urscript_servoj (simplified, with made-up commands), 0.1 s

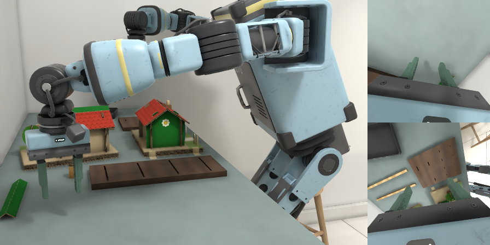R joints 128 56 -99 112 99 -90 -34, 459 -274 187, -1 0 -100, -100 0 1, 89. L joints 111 50 -102 52 97 -77 -67, 593 508 54, 0 0 -100, 93 36 0, 52. Torso joints 429. Base. Camera 425 1210 361, -10 -97 -24, -99 10 1
right: servoj([2.2381, 0.9742, -1.7314, 1.9587, 1.7217, -1.5690, -0.5979])
right: rq_move(48)
left: servoj([1.9362, 0.8711, -1.7863, 0.9156, 1.7017, -1.3485, -1.1647])
left: rq_move(135)
set_torso([0.429])
set_base([0.000, 0.000, 0.0000])

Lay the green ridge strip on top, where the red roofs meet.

right: servoj([2.2378, 0.9734, -1.7315, 1.9578, 1.7220, -1.5692, -0.5985])
left: servoj([1.9351, 0.8727, -1.7863, 0.9185, 1.7004, -1.3463, -1.1552])
set_base([0.009, 0.018, -0.1036])
